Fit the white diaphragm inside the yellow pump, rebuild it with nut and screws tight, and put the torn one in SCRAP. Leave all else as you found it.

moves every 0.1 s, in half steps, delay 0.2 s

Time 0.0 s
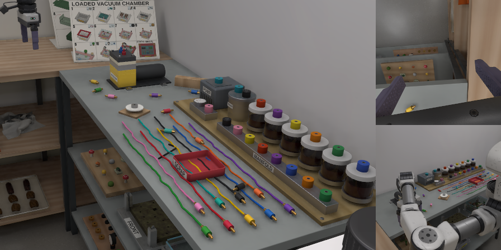C525 R350639718500600500442500581110e262596711

hold
B501498500
B504494500
B508489500
B513483500
B517478500
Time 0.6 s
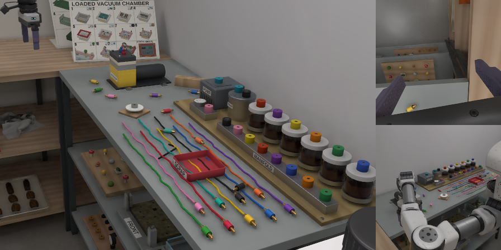C525 R351639717500600499442500581110e263596710

B520473500
B523468500
B526465500
B528462500
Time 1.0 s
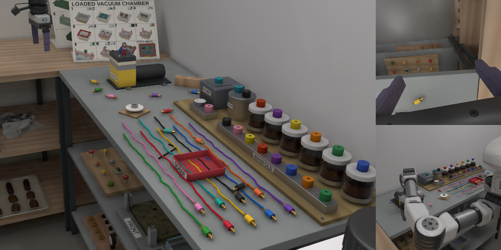C525 R364639713500600499442500581110e274596707

B530460500
B531459500
B531458500
B530458500
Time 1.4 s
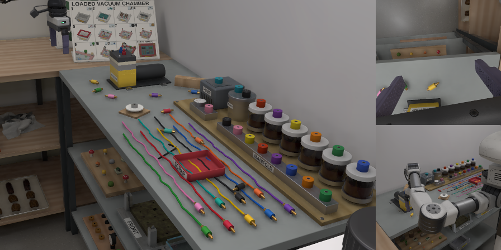C525 R384639706500600500442500581110e293596700

B530459500
B529461500
B527464500
B524467500
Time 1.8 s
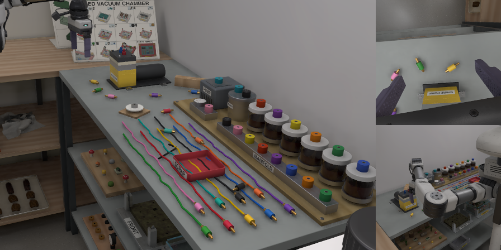C525 R405639699500600500442500581110e315596693

B522471500
B519475500
B515480500
B511485500
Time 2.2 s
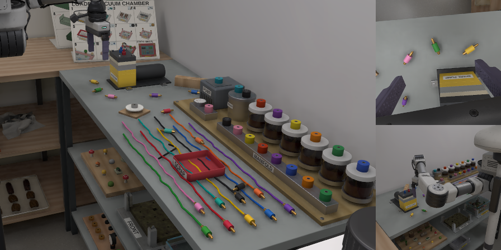C525 R422639694500600500442500581110e332596688

B506491500
hold
hold
hold
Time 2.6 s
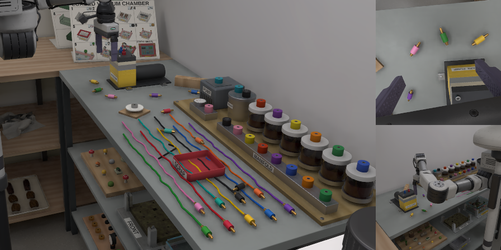C525 R428639692499600500442500581110e341596685

hold
hold
hold
hold
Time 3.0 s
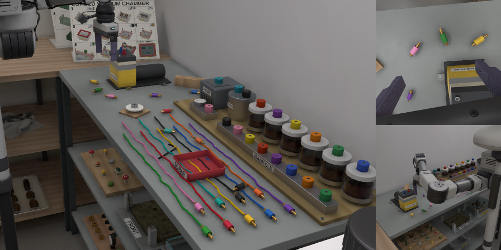C525 R428639692500600500442500581110e340596685

R503488508500498500500
R507472517500494500500e505462498
R511452531500490500500e511438497
R516440542500488500500e522444500
R522444557501486498500
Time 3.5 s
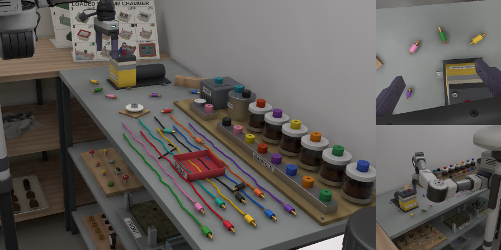C525 R429636693500600499440500580110e341593685

R523458564501486498500
R519476555502488501500
R514492539502492501500
R508498520
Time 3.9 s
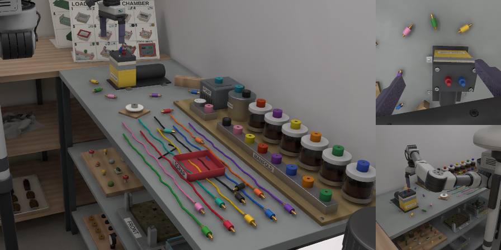C525 R433625705500600499432501574110e347584686

hold
hold
hold
R501508498500500500460
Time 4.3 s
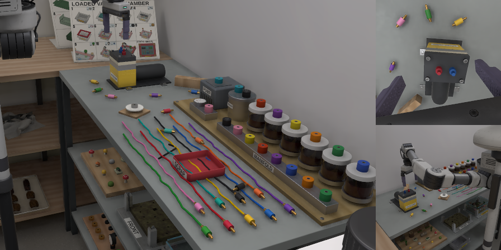C525 R435624710500600500430500571110e351583687

R503514495500502500460
R505516494500502500460
R505516494500502500460
R505518494500502500460
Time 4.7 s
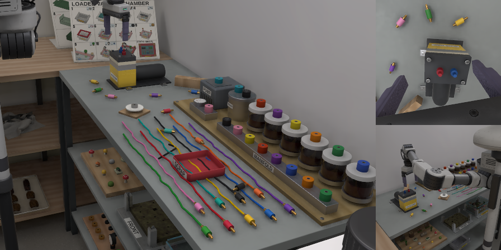C525 R435626709500600500430500572094e350584687

R505518494500502500460
R505516494500502500460
R505516494500502500472
R505516494
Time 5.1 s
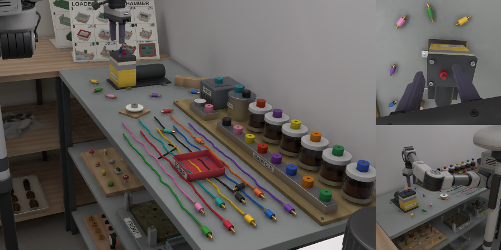C525 R437629708500600500431500573037e351586687

R505518494498502499500
R505518496
R505518496
R505518496500502500500
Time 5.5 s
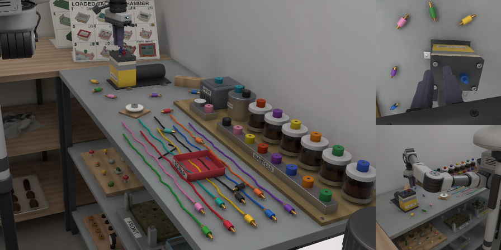C525 R438633707500600499432501574016e351587688

R503522495
R502526496500502500500
R500528500500504500500
R500528500
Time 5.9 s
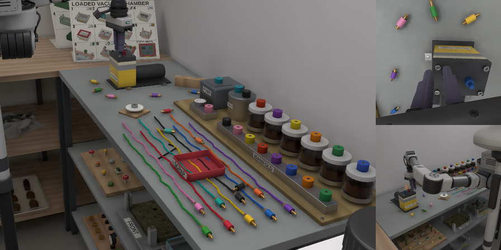C525 R438638706500600499433501574016e351590688

R500524500500502500500
R500514500
hold
hold
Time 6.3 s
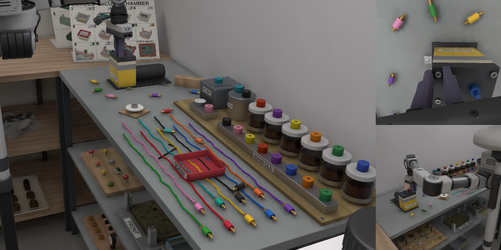C525 R439643706500600499435501576016e351593688

hold
R500500500500500500484
hold
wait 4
R500498500500476500500
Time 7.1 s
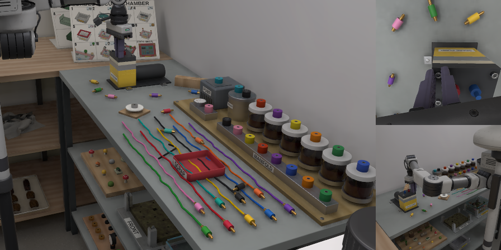C525 R439643706500600499435501576009e351593688

R500498500500434500500
R500498500500402500500
R500498500500390500500
R499498502500388500500
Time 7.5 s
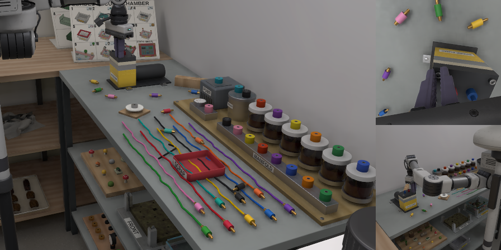C525 R439643706500600499419501559008e351592688

R499498502500390500500
R499498502500390500500
R499498502500388500500
R499498502498388499500
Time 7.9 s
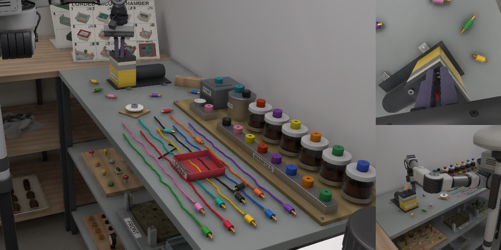C525 R439643706500600500404500471008e351587688

R499498502498388499500
R499498502500388500500
R499498502500388500500
R499498502500388500500
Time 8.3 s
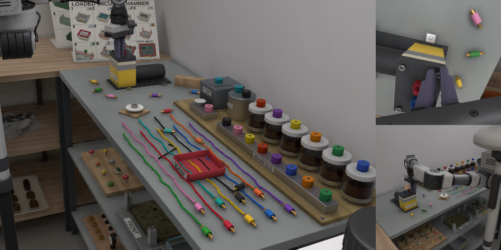C525 R439643706500600499448499414008e351584687

R499498502500390500500
R499498502500390500500
R499498502500388500500
R499498502498388499500
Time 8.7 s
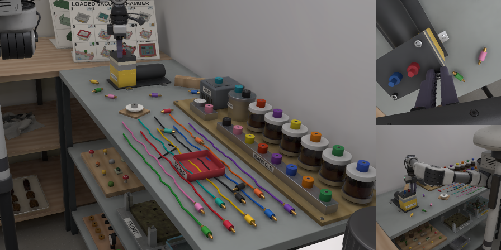C525 R439643706500600500529500404008e352579686

R499498502498388499500e501480494
R500498500500388500500e498498499
R500498500500388500500
R500498500500390500500e497504501
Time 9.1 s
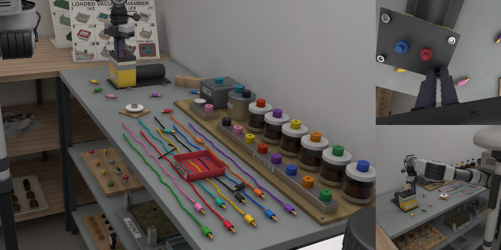C525 R439643706500600499590500457008e352574685

R500498500500390500500e497506501
R500498500500388500500
R500498500500388500500e500500500
R500498500500396500510e496510503
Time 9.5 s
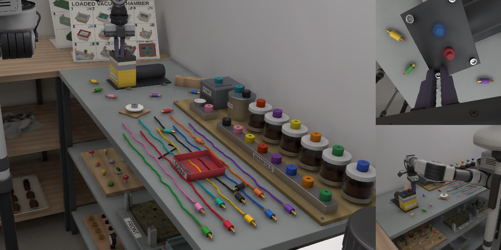C525 R439643706500600499592500538008e352575685

R500498500500410500508
R500498500500436500500
hold
R500500500500494500500
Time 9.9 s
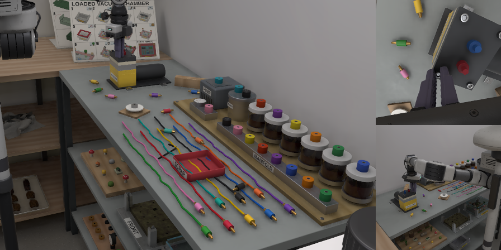C525 R439643706500600499540501592008e352574684

hold
hold
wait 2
R500500500500528500500
R500500500500558500500
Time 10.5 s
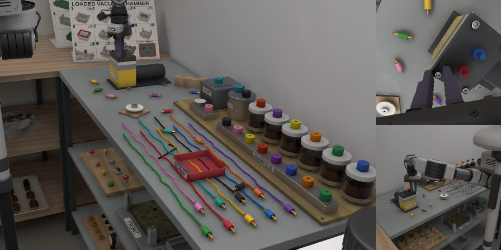C525 R439643706500600500528500596016e353573684

R500500500500582500500
R500500500500598500500
R500500500500608500500
R500500500500610500500e494532508
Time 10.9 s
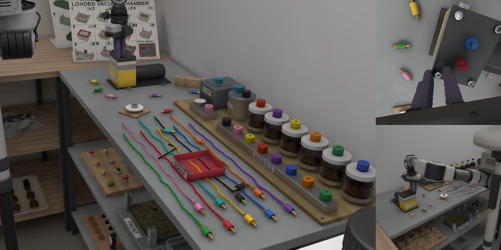C525 R439643706500600500561500579016e352576685

R500500500500610500500
R500502500500608500500
R500500500500608500500
R500500500500610500500
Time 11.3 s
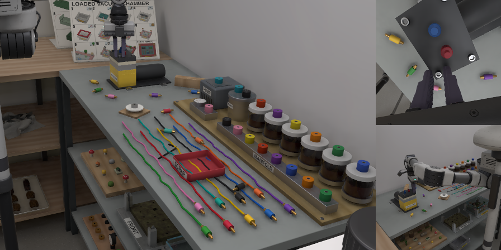C525 R439643706500600499600500509016e351582686

R500500500500610500500
R500500500500610500500
R500500500500610500500
R500500500501608498500
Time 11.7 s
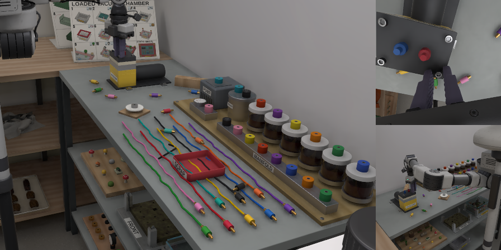C525 R439643706500600499575499434016e351586687

R500500500501608498500
R500500500500610500500e503520504
R500500500502610501500
R500502500502610501500
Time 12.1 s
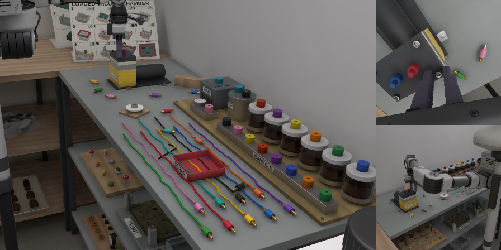C525 R439643706501600499503499400016e351589688

R500500500500608500500
R500500500500608500500
R500500500500610500500
R500500500500610500500
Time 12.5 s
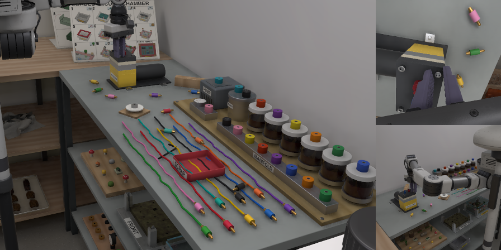C525 R439643706500600499429500430016e351593688

R500500500500610500500e505516503
R500500500500610500500
R501500498500608500500
R500500500502604501484
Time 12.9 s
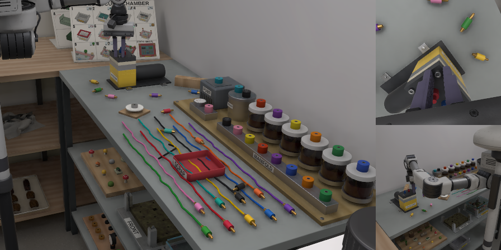C525 R438643706500600499400500505016e351596689

R500500500502578501500
R500500500500544500500
R500500500500506500500
R500500500500474500500
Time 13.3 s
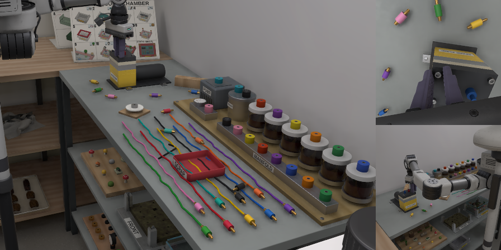C525 R438643706500600499428500570011e352597689

R500500500500438500500
R500500500500406500500
R500500500500392500500
R500500500500390500500e500498500
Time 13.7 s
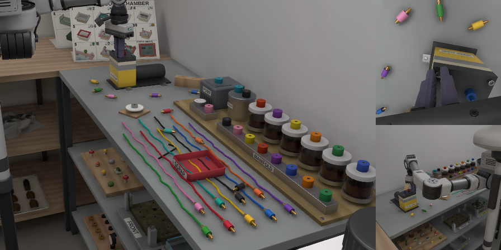C525 R439643706500600499418500557008e352597689

R500500500500388500500
R500500500500388500500
R500500500500390500500
R500500500500390500500
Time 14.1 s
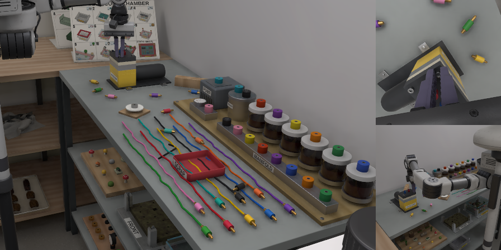C525 R439643706500600499402500478008e352595689

R499500502500390500500
R499500502500388500500
R500500500500388500500
R500500500500390500500
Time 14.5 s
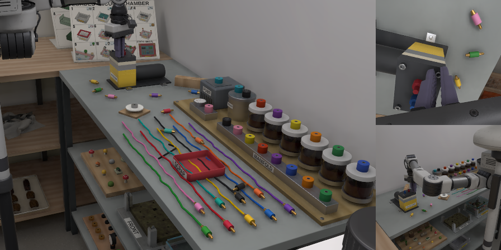C525 R439643706500600499450499413008e352592688

R500500500500390500500
R500500500500388500500
R500500500500388500500
R500500500500390500500
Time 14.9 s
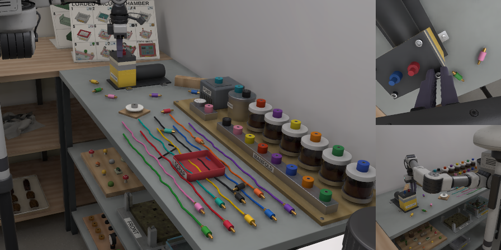C525 R439643706500600499530500405008e351589688

R500500500500390500500
R500500500501390498500
R500500500501390498500
R500500500500388500500
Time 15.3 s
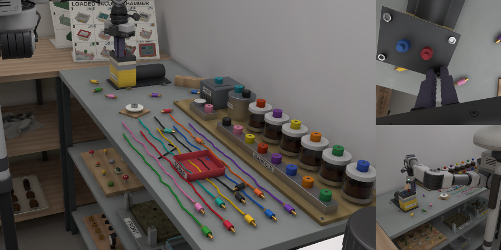C525 R439643706500600499591500459008e352584687

R500500500498388499500
R500500500498390499500e500482496
R500500500500390500500
R500500500500394500510
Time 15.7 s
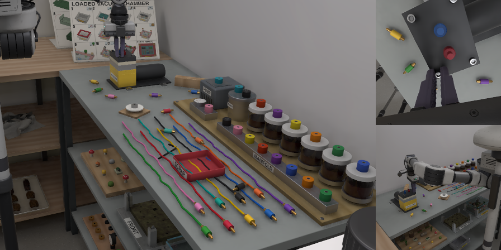C525 R439643706500600499592500540008e352579686

R500500500500416500507
R500500500500442500500
R500500500500470500500
R500500500500490500500
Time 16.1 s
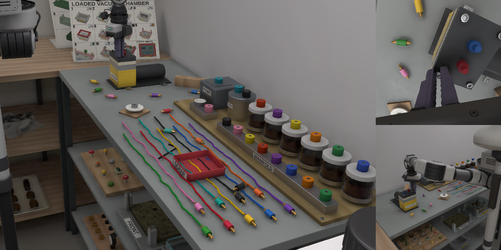C525 R439643706500600499541501591008e352574685

hold
hold
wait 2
R499500502500528500500
R500500500500558500500
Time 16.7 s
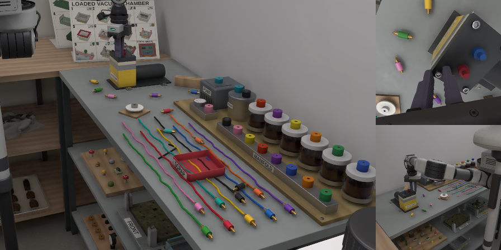C525 R439643706500600499528501596015e352573684

R500500500500582500500e496526507
R500500500500600500500
R500500500500606500500
R500500500500608500500
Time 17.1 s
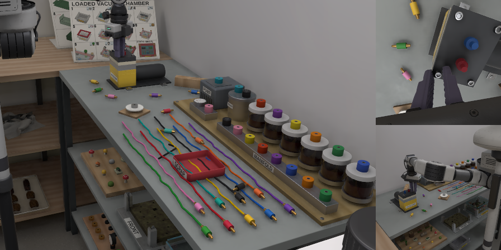C525 R439643706500600499561501579015e352576685

R500500500500610500500
R500500500500610500500
R500500500501608498500
R500500500501608498500e495526504
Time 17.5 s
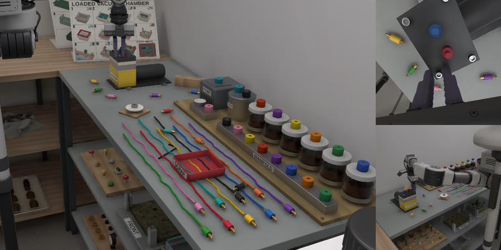C525 R438643706500600499599500510015e351581686

R500500500502608501500
R503500499502608501500
R500502500500610500500
R500500500500610500500
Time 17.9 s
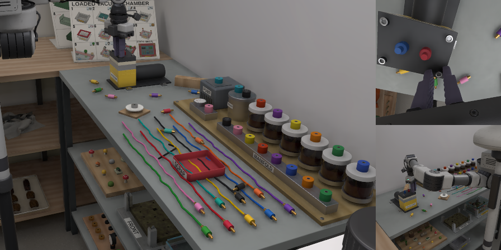C525 R438642706500600499576499435015e351586687

R500500500500608500500
R500500500500608500500e503520504
R500500500500608500500
R500500500500608500500
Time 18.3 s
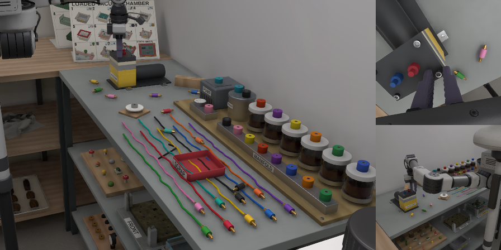C525 R439643706500600499504499400015e351589688

R500500500500610500500
R500500500500610500500
R500502500500608500500
R500502500500608500500
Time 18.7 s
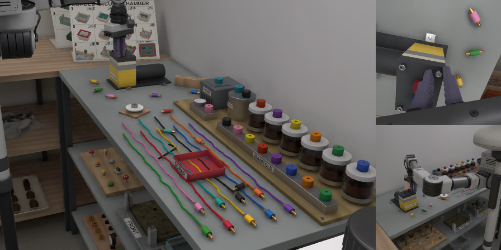C525 R439642706500600499430500429015e351593688

R500500500500608500500
R501498498500610500500e504514502
R501500498501610498500
R500502500500604500484
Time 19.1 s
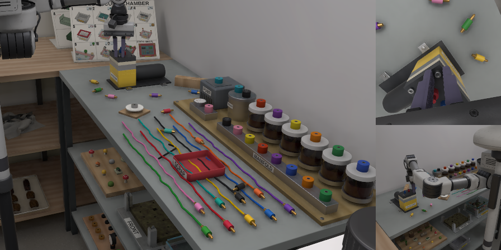C525 R438643706500600499400500502015e352595689

R499500502502576501500
R500500500502542501500
R500500500500508500500
R500500500500476500500
